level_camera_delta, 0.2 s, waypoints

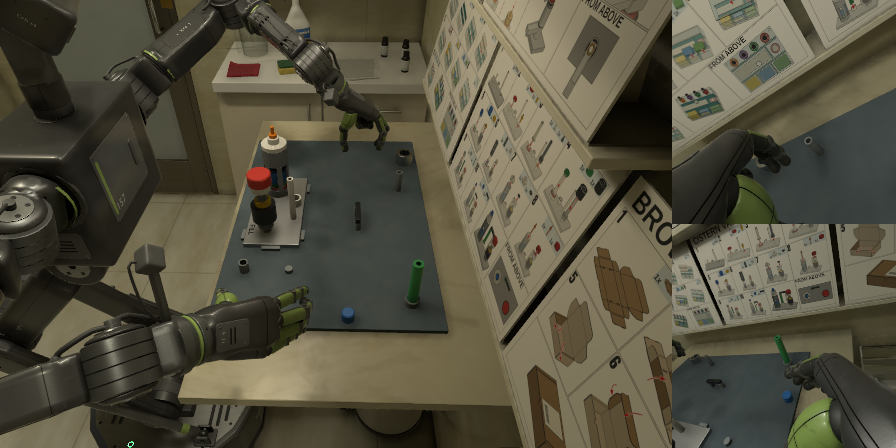R -107 494 398, 1 57 82, 100 1 -2, 96, tips 15 -12 123, 21 106 124, 4 106 125, -13 107 122, -28 104 102. L 58 547 885, 1 100 1, -98 1 -19, 63, tips 15 -8 125, 24 -85 126, 6 -85 125, -10 -41 65, -22 -39 59. Base. Camera 674, 0 67 74, 100 0 0

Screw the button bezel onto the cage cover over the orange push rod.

R500500500t500500500 L538515532501479499499t500500500i500500500r500500500l501500499 B500500500
